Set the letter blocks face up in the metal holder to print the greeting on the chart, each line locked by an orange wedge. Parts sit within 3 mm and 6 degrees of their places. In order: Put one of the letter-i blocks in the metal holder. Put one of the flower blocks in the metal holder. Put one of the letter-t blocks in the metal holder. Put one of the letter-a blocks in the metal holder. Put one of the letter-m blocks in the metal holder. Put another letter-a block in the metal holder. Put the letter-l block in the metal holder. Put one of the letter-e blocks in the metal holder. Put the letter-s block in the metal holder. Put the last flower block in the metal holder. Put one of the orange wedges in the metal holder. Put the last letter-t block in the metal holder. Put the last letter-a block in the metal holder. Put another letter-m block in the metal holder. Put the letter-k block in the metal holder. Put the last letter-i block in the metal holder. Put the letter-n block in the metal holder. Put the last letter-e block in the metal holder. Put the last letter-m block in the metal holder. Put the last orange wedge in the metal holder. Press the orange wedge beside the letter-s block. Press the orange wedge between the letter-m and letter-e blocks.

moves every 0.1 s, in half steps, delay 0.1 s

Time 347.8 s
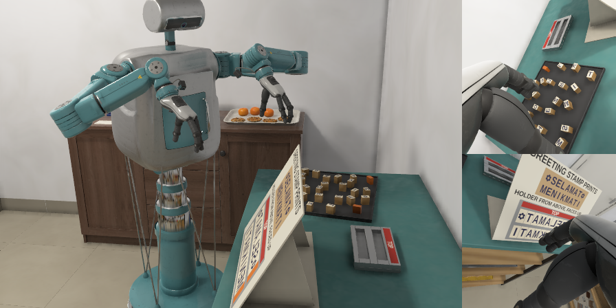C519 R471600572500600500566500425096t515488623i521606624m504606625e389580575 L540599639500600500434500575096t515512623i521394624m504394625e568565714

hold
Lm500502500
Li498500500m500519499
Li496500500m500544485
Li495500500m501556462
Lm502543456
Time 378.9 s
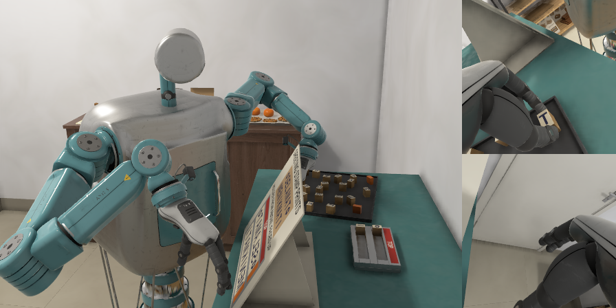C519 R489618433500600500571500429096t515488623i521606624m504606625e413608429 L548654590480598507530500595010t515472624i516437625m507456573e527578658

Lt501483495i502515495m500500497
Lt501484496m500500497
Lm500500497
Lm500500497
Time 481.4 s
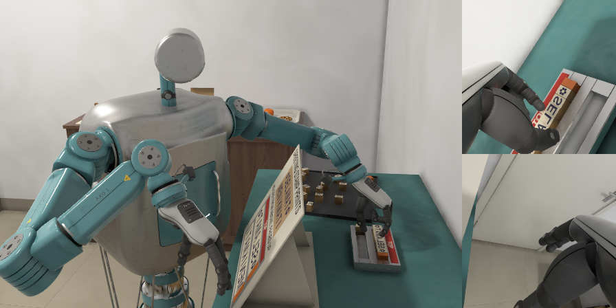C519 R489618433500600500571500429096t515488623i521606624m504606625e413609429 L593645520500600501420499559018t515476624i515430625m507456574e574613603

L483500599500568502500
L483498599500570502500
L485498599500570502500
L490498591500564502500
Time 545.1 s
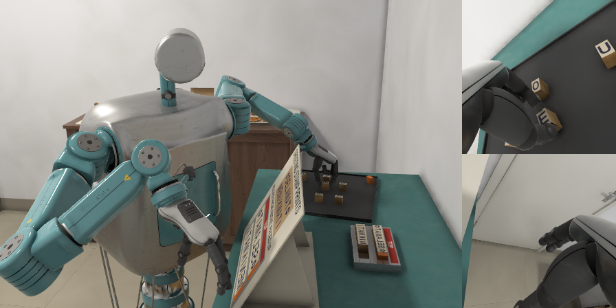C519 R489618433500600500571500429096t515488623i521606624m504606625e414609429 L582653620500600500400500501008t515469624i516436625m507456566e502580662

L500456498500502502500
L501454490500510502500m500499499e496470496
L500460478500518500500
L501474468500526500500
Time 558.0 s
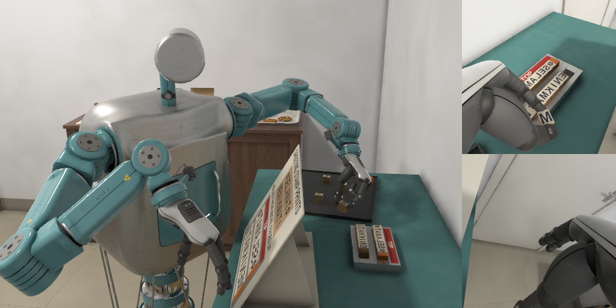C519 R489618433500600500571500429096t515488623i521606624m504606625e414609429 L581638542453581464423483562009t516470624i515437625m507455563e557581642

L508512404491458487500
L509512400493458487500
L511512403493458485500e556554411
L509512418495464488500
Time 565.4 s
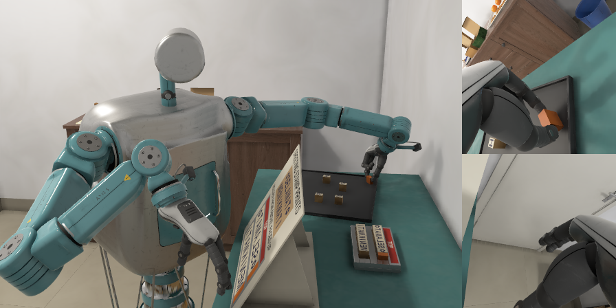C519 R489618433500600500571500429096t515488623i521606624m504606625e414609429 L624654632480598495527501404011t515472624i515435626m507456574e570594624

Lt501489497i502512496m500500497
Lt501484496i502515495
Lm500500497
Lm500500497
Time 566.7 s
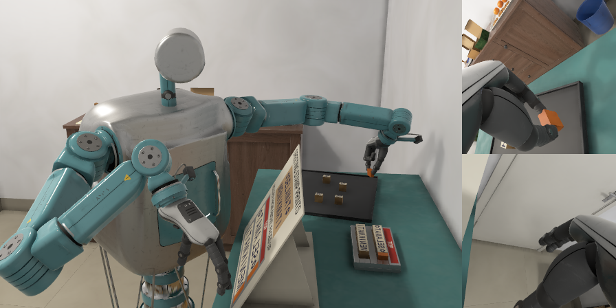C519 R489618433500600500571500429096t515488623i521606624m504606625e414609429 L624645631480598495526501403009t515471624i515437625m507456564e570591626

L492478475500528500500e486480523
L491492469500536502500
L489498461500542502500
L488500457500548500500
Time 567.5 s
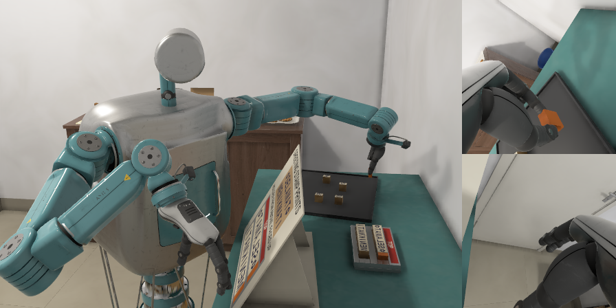C519 R489618433500600500571500429096t515488623i521606624m504606625e414609429 L619641615481598509464501407009t515471624i515437625m507456563e564586634

L479500438500570500500
L479500438500570502500
L479502438500570502500
L479502438498570502500
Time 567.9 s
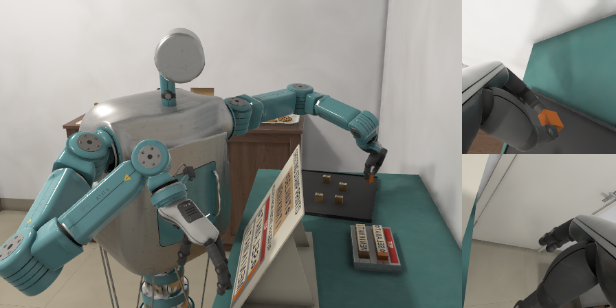C519 R489618433500600500571500429096t515488623i521606624m504606625e414609429 L615641602487598518422501437009t515471624i515437625m507456563e561584638

L479500438498570502500
L479500440498570500500
L479500440498570500500
L479500440500570502500e487500513
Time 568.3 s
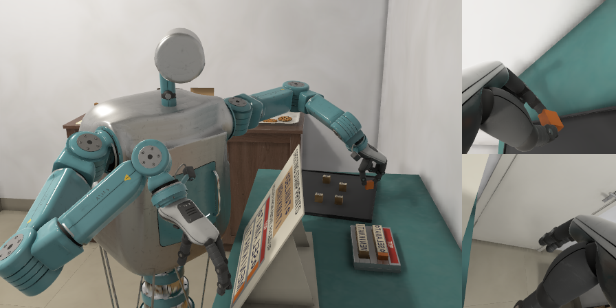C519 R489618433500600500571500429096t515488623i521606624m504606625e414609429 L611641589497598522401501485009t515471624i515437625m507456563e557583641

L479500440500570502500e487504513
L481500440498570500500
L479500440498570500500
L479502442498570502500
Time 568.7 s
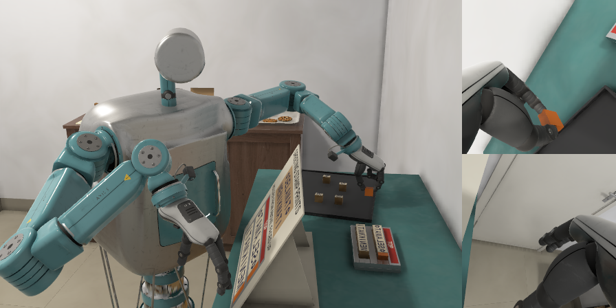C519 R489618433500600500571500429096t515488623i521606624m504606625e414609429 L607641576508598520407500537009t515471624i515437625m507456563e555583644

L479502442500570502500
L481500442500570502500
L481500440498570502500
L481500442498570502500t501485495m500499499
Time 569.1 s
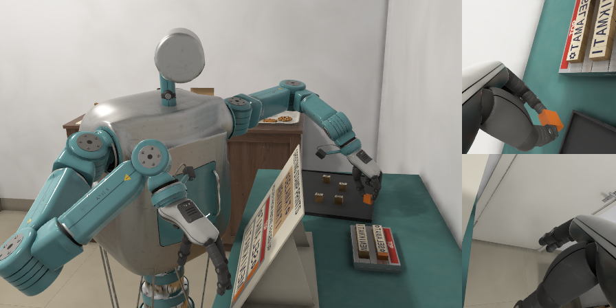C519 R489618433500600500571500429096t515488623i521606624m504606625e414609429 L602641563516598514438499578009t515471624i515437625m507456563e555582643

L481500442498570500500
L481502442500570500500
L483502442500570500500
L483500440500572502500
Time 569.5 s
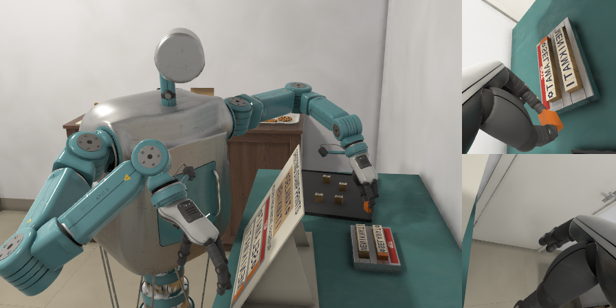C519 R489618433500600500571500429096t515488623i521606624m504606625e414609429 L598642550521598504485499599010t515471624i515437625m507455562e559584639

L481500440500572502500
L481500442500572500500
L481500442500572500500
L483500440498572500500e543516425
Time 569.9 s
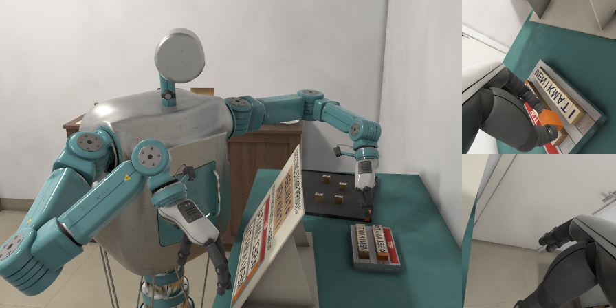C519 R489618433500600500571500429096t515488623i521606624m504606625e414609429 L594642537519598493537499593010t515471624i515437625m507455562e568588629

L483502440500570500500
L483500440500570500500
L483500442500570500500
L483500442500570500500
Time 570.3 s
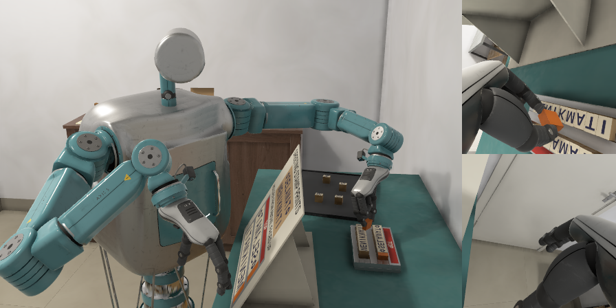C519 R489618433500600500571500429096t515488623i521606624m504606625e414609429 L590642524512598484578500562010t515471624i515437625m507455562e577592611

L485502444500564500500
L486502449500560500500
L488500453500556500500e505496398
L488500453500554500500
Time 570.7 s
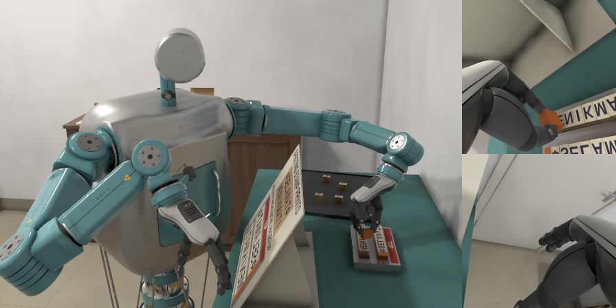C519 R489618433500600500571500429096t515488623i521606624m504606625e414609429 L587642513503598480598501519010t515471624i515437625m507455562e580595589

L490502459500546498500
L491506469500536498500
L494514479500524498500
L495520486500516500500
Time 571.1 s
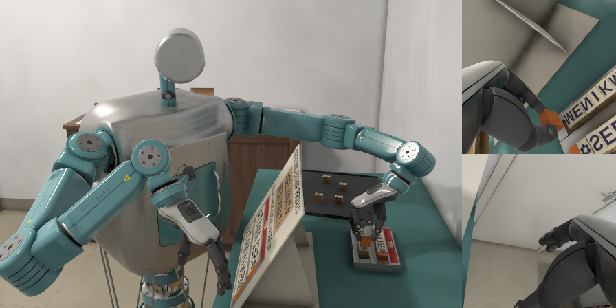C519 R489618433500600500571500429096t515488623i521606624m504606625e414609429 L585643505497598480599501488010t515471624i515437625m507455562e579594571

L499516494502508500500
L500506498
L500500500500500498500
hold
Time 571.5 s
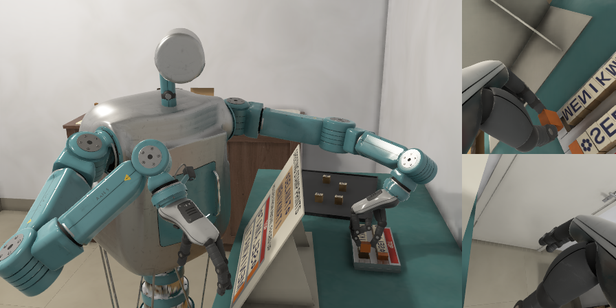C519 R489618433500600500571500429096t515488623i521606624m504606625e414609429 L584645503496598481598501483010t515471624i515437625m507455562e578595566

hold
L500508500
L500514500498500500500
L500516502
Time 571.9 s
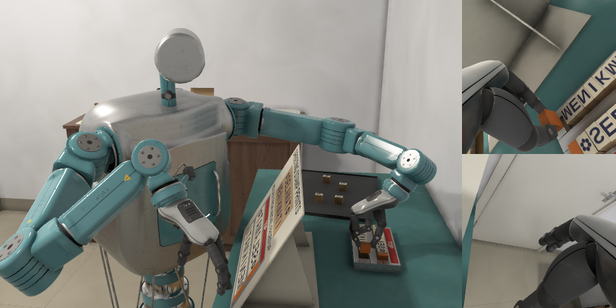C519 R489618433500600500571500429096t515488623i521606624m504606625e414609429 L584646503496598481598500483010t515471624i515437625m507455562e578595566

L499514506
L499518506
L500518502
L502518500
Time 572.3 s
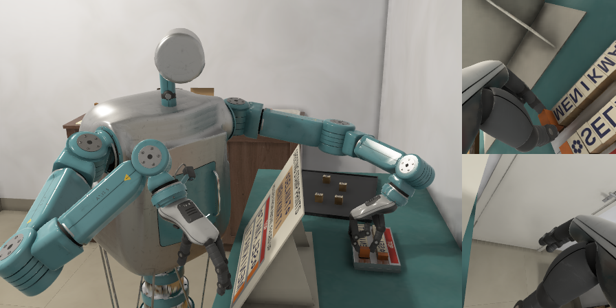C519 R489618433500600500571500429096t515488623i521606624m504606625e414609429 L584650504496598480598500482010t515471624i515437625m507455562e578597567

L500516500t501489497i501510497
Lt500496499i500504499
Lt500501500i500499500
Lt500502500i500499500
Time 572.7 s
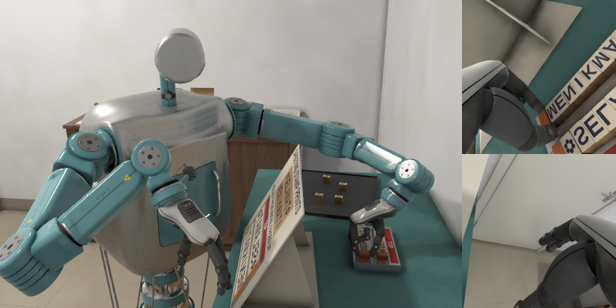C519 R489618433500600500571500429096t515488623i521606624m504606625e414609429 L584652504496598480598500482011t515471624i515436625m507455562e577599567

L500500500t500502500i500498500
Lt500502500
hold
Li500499500m500501502
Li500498500m500501506
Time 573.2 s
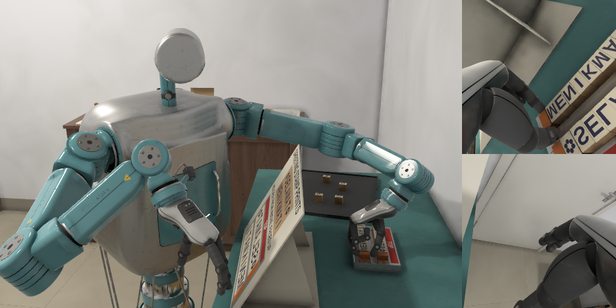C519 R489618433500600500571500429096t515488623i521606624m504606625e414609429 L584652504496598480598500482014t515474624i515434625m507455562e577599567

Lm499500507
Lm499499507
Lm500500505
Lm500501504
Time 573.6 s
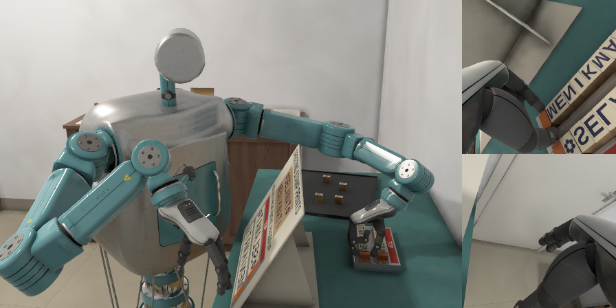C519 R489618433500600500571500429096t515488623i521606624m504606625e414609429 L584652504496598480598500482015t515474624i515432625m506456569e577599567

L500498500t500502500i500499500m500501503
L500486500m500500502
L502476498
L510480497m500500501
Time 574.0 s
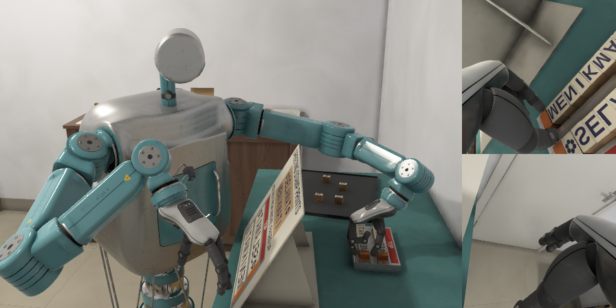C519 R489618433500600500571500429096t515488623i521606624m504606625e414609429 L584651504496598480598500482016t515475624i515431625m506457573e578598567

L520490496
L527498494
L525504492498502500500
L516512495
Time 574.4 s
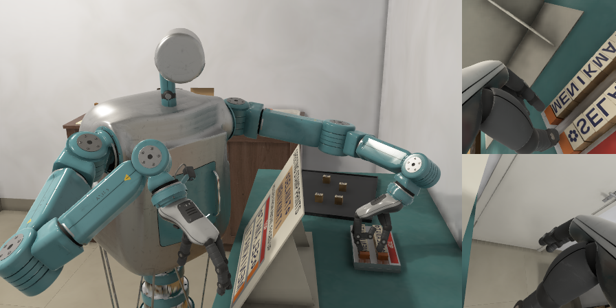C519 R489618433500600500571500429096t515488623i521606624m504606625e414609429 L588648503496598480598500483017t515476624i515431625m506457574e577597564

L506514499
L500510500
L500510500t500500501
hold
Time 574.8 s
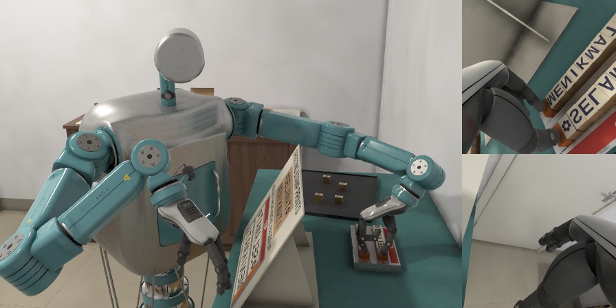C519 R489618433500600500571500429096t515488623i521606624m504606625e414609429 L590650503496598479598500482017t515476624i515431625m506457574e576597561

hold
hold
hold
L500494500t502504500i500497500
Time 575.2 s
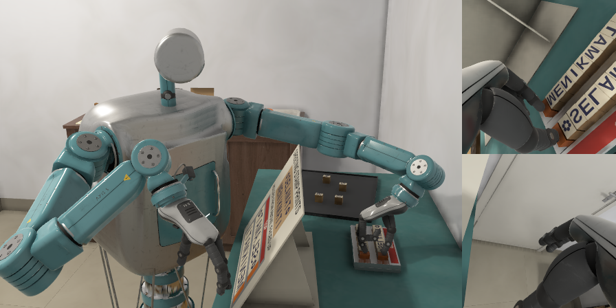C519 R489618433500600500571500429096t515488623i521606624m504606625e414609429 L590650503496598479598500482017t514475624i515431625m506457574e576597561

L500478502502500500500t502510500i500490500
L498460504505500494500t501511500i500489500e507472513
L495450506507498489500t500507500i500493500
L493444509510496483500t499503500
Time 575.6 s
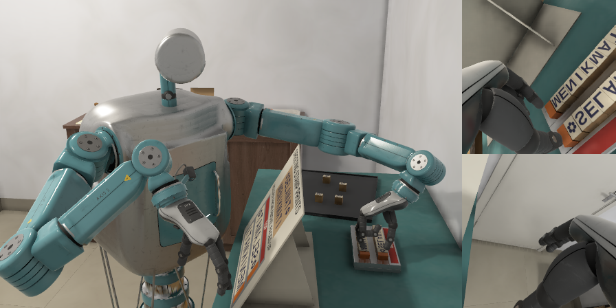C519 R489618433500600500571500429096t515488623i521606624m504606625e414609429 L590645503498598480598499482028t516483625i515423625m506457574e577594562

L493442511512496477500
L491426513515494469500
L489414515519492466500
L491426515517492471500e499448508
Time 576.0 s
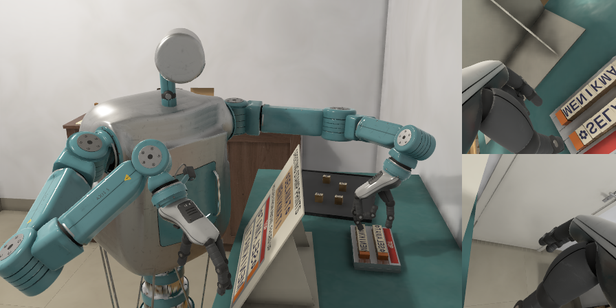C519 R489618433500600500571500429096t515488623i521606624m504606625e414609429 L589632506516598489597483484033t515486625i515420625m506457574e579586567

L493450509512494481500
L497476506507496491500
hold
hold
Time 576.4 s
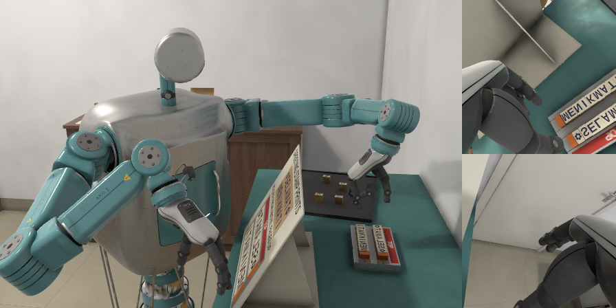C519 R489618433500600500571500429096t515488623i521606624m504606625e413608429 L588620509531595499594469486033t515486625i515420625m506457574e579578568

hold
hold
hold
hold
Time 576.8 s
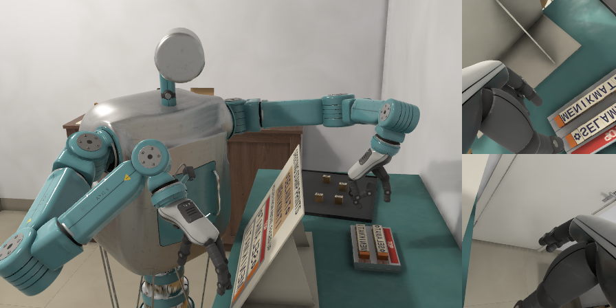C519 R489618433500600500571500429096t515488623i521606624m504606625e413608429 L588620509531595499594469487033t515486625i515420625m506457574e579578568

hold
hold
hold
hold
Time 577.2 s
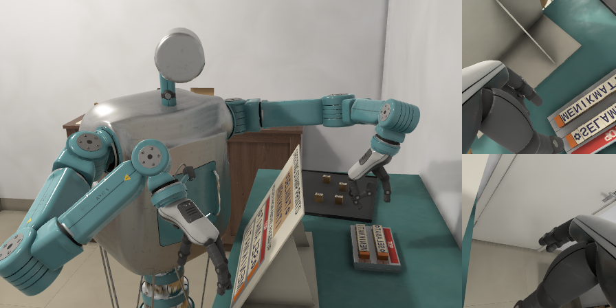C519 R489618433500600500571500429096t515488623i521606624m504606625e413608429 L588620509531595499594469486033t515486625i515420625m506457574e579578568

done
